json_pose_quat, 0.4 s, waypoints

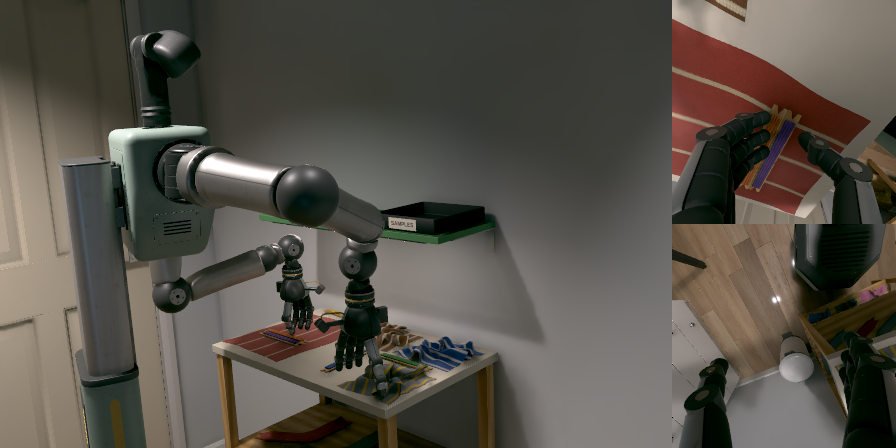R 348 -369 148, 0 0 -100, 0 100 0, 126, tips 0 -75 145, 23 74 147, 0 74 147, -23 74 147. L 429 249 57, 0 0 -100, -77 -64 0, 31, tips 0 25 145, 23 -24 146, 0 -24 146, -23 -24 147. Base. Camera -218 -1583 701, 39 90 -18, 91 -41 -6
{"right": {"position": [0.348, -0.369, 0.148], "rotation": [0.001, 0.000, -1.000, -0.001], "gripper": 0.126, "thumb": [0.000, -0.075, 0.145], "index": [0.023, 0.074, 0.147], "middle": [0.000, 0.074, 0.147], "ring": [-0.023, 0.074, 0.147]}, "left": {"position": [0.429, 0.249, 0.057], "rotation": [0.001, -0.906, 0.424, 0.001], "gripper": 0.031, "thumb": [0.000, 0.025, 0.145], "index": [0.023, -0.024, 0.146], "middle": [0.000, -0.024, 0.146], "ring": [-0.023, -0.024, 0.147]}, "base": [0.000, 0.000, 0.000]}

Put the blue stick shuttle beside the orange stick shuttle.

{"right": {"position": [0.348, -0.368, 0.148], "rotation": [0.000, 0.000, -1.000, 0.000]}, "left": {"position": [0.447, 0.179, 0.057], "rotation": [-0.001, -0.976, 0.219, 0.001], "gripper": 0.032}}
